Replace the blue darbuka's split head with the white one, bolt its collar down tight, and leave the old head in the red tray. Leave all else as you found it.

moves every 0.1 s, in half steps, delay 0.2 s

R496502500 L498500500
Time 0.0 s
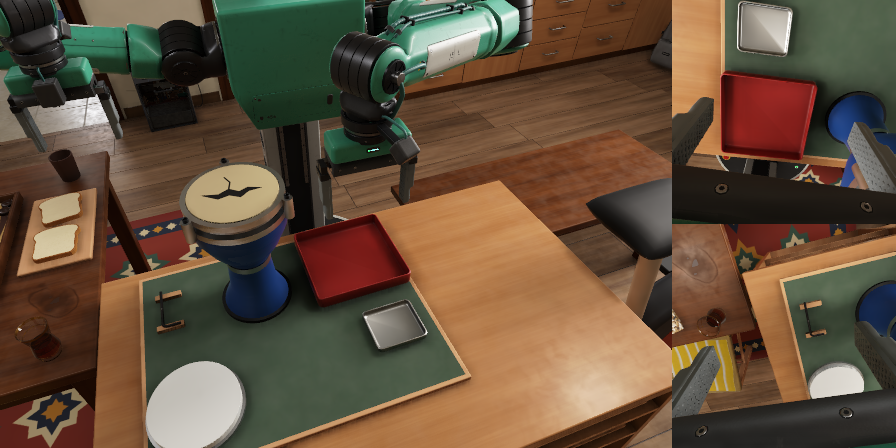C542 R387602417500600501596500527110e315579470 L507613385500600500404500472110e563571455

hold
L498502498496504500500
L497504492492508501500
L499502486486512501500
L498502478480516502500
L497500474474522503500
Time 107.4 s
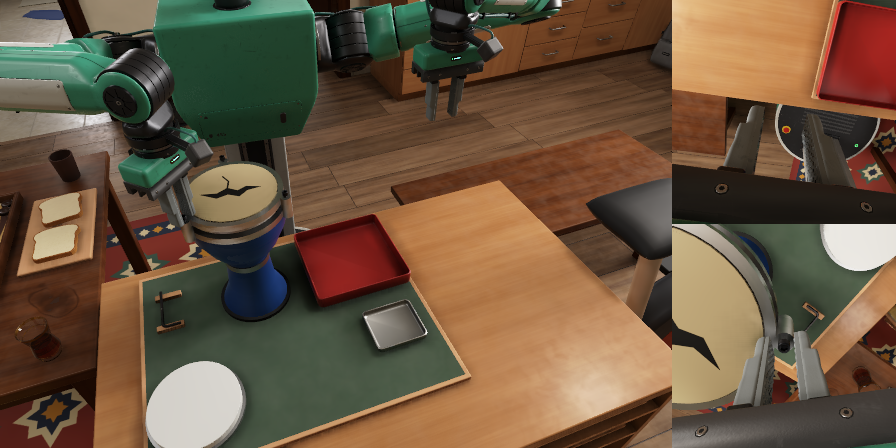C542 R434617383499600500448500414017e341565405 L543607440500600500405501470032e594576508

R496502501500614500500e533462505
R496500501500614500500
R498500502500614500500
R498502502500614500500e535460507
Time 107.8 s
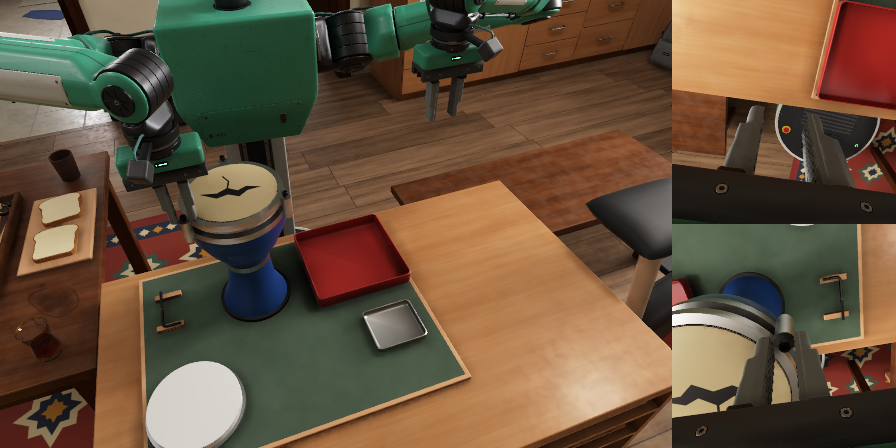C542 R434617383500600501402500480017e341559408 L543607440501600500405501470032e594576508

R496502501502614500500
R496500501500612500500
R496502501500610500500
R496500503500596500500e542460512
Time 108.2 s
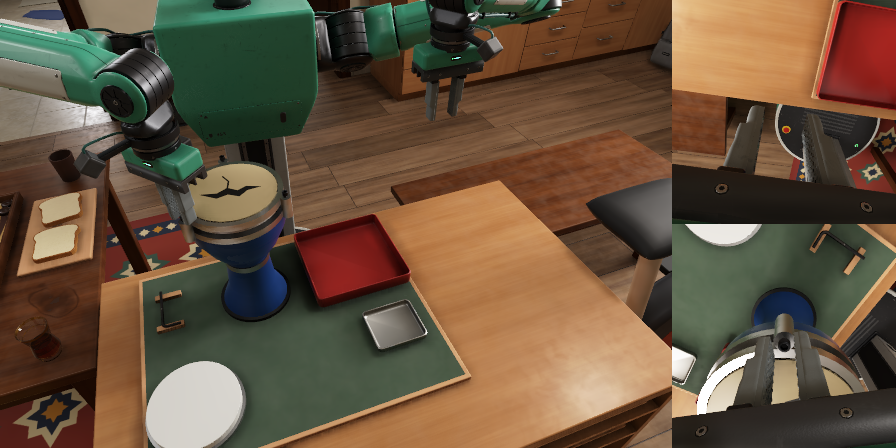C542 R434617383500600501420500559017e342552411 L543607440501600500405501470032e594576508

R496502503502578500500
R496500501500544500500
R496502501500516500500
R496502501
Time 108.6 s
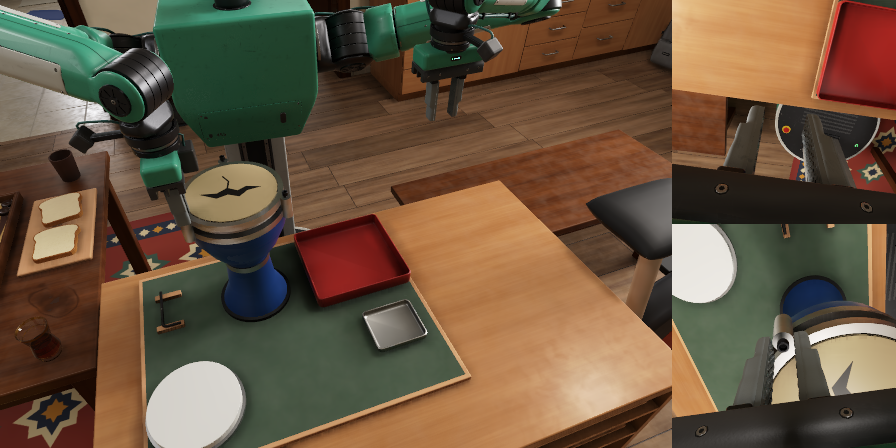C542 R434617384500600500477500597017e344546414 L543607440500600500405501470032e594576508

hold
hold
hold
R496500501498494500483
R496502501498470500500
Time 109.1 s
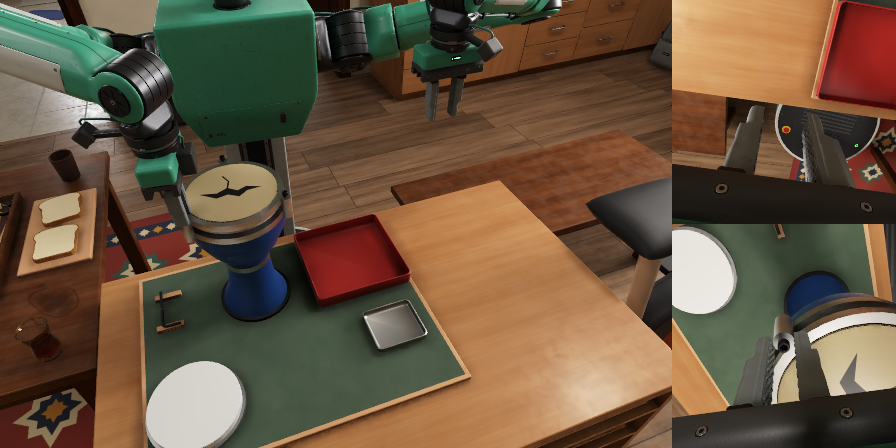C542 R434617383500600500484500599017e344546415 L543607440501600500405501470032e594576508

R496502501500442500500
R496502501500414500500
R496502501500396500500e521522477
R496502501500388500500
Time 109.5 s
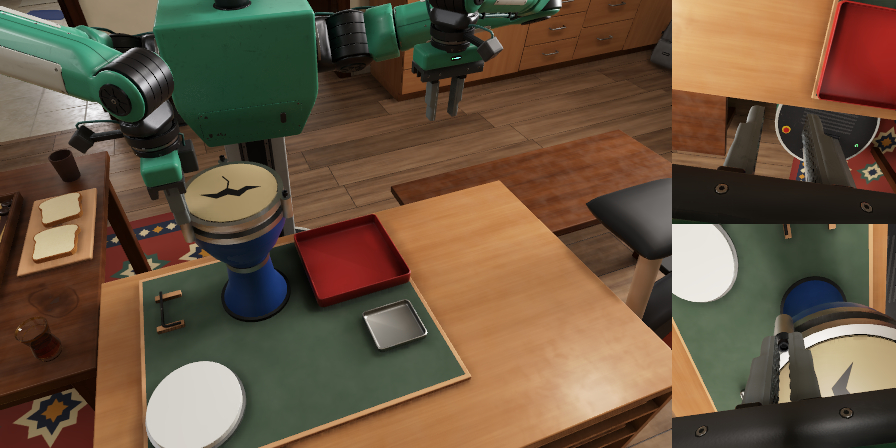C542 R434617383500600500463500593009e344548413 L543607440500600500405500470032e594576508

R496502501500386498500
R496502501498386498500e523522477
R496502501498386498500
R496502501498386500500
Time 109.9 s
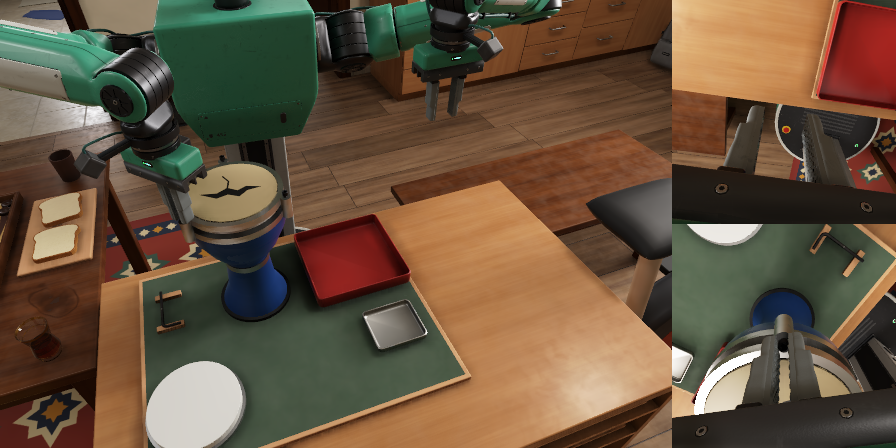C542 R434617383500600500413499549009e342555410 L543607440500600500405500470032e594576508

R496502501500388500500e527520480
R496502501500388500500
R496502501500386498500
R496502501500386498500e527518480
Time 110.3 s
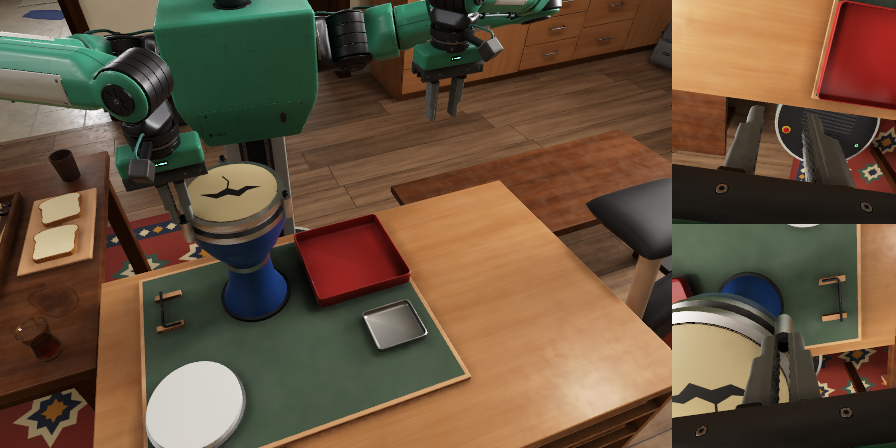C542 R434617383500600500409500459009e341561407 L543607440500600500405500470032e594576508

R496502501498386498500
R496502501498386500500
R496502501500388500500e532512483
R496502501500388500500
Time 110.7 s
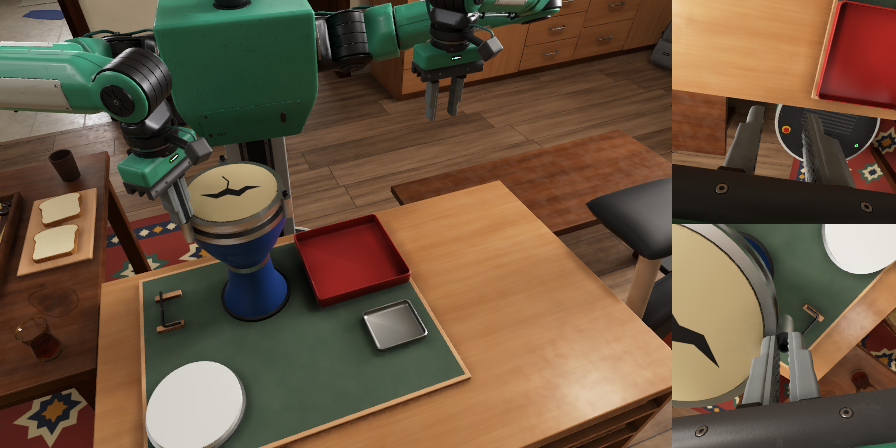C542 R434617383500600500460500409009e340566405 L543607440501600500404501470032e594576508

R496502501498386500500
R496502501498386500500
R496502501500386500500e530512484
R496502501500386500500
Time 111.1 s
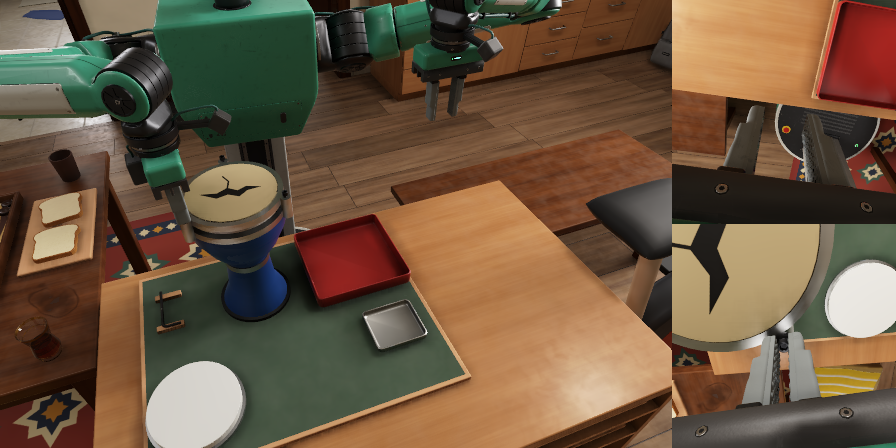C542 R434617383500600500550500413009e340571403 L543607440500600500405500470032e594576508

R496502501500386500500
R496502501500386500500e532510485
R496502501500388500500
R496502501498388498500
